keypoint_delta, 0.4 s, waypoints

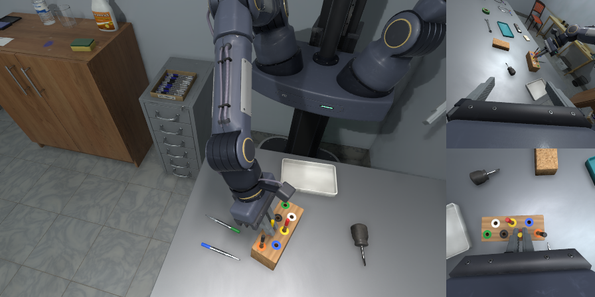R 86 555 249, 38 89 -23, -52 0 -86, 7. L 461 412 368, -74 51 -45, -66 -36 66, 110. Camera 632, -3 75 66, 100 3 0

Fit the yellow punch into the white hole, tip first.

R501481501495501493502501504 L499499501500501499501501499
